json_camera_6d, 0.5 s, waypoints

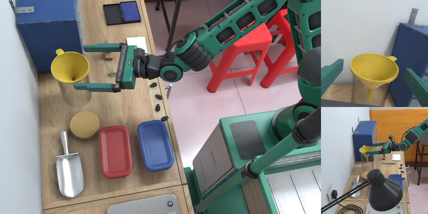R -237 -123 930, -99 -2 16, 9 -89 44, 128. Camera 997, 12 -45 -89
{"arm": {"position": [-0.237, -0.123, 0.930], "rotation": [-0.132, -0.453, -0.882, 0.094, -0.891, 0.444], "gripper": 0.128}}

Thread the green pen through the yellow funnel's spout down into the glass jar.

{"arm": {"position": [-0.192, -0.114, 0.986], "rotation": [-0.455, -0.368, -0.811, 0.052, -0.920, 0.388], "gripper": 0.088}}
